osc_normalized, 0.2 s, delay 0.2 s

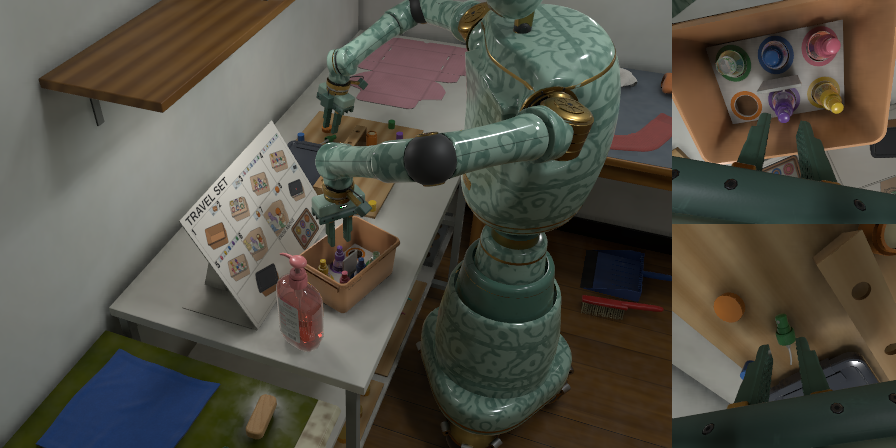R 435 -428 846, 18 -3 -98, -56 82 -12, 26. L 490 139 894, 0 0 -100, 95 31 0, 28. Base. Camera 647 1317 1898, -10 -77 -63, -99 14 -2

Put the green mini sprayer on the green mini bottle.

[0.034, 0.016, 0.004, 0.014, 0.067, -0.010, 0.59, 0.000, 0.000, 0.000, 0.000, 0.000, 0.000, 0.49, 0.000, 0.000, 0.000]
